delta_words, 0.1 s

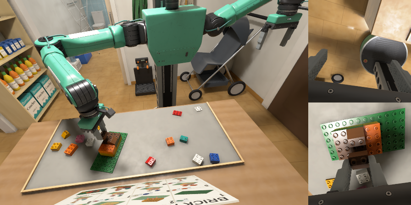R -250 462 364, 1 100 -1, -17 -1 -98, 30. L 515 247 655, 0 100 0, -99 0 -17, 110. Base. Camera 567, -4 65 76, 100 7 0

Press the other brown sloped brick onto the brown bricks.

R right 0 close 12 L right 0
